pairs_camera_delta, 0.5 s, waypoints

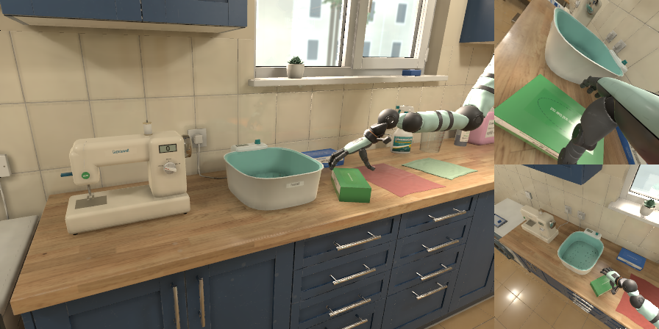R 416 23 1236, 0 93 37, -99 -4 10, 96, tips 15 -33 110, 28 127 110, 5 128 111, -18 127 107, -43 118 90. Base. Camera 500, 0 -95 -32

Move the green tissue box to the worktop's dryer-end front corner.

position x=-1 y=+23 z=+6 rotation rx=+0.0 ry=+0.4 rz=+0.2 thumb thumb_x=+0 thumb_y=+4 thumb_z=+6 index index_x=-1 index_y=-7 index_z=+5 middle middle_x=+0 middle_y=-6 middle_z=+4 ring ring_x=+1 ring_y=-5 ring_z=+4 little little_x=+1 little_y=-6 little_z=+6 | base forward=+0 left=+0 turn_left=+0.0
